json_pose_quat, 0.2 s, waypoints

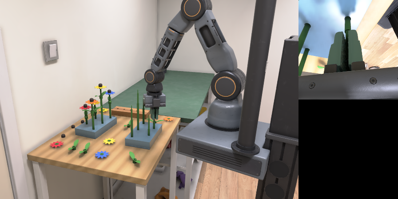R 380 25 100, -5 6 -100, -71 -71 -1, 6. Base. Camera -198 960 544, 52 -80 -31, -84 -55 1
{"arm": {"position": [0.380, 0.025, 0.100], "rotation": [0.018, -0.924, 0.382, 0.034], "gripper": 0.006}, "base": [0.000, 0.000, 0.000]}

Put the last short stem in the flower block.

{"arm": {"position": [0.380, 0.025, 0.097], "gripper": 0.000}, "base": [0.000, 0.000, -0.001]}
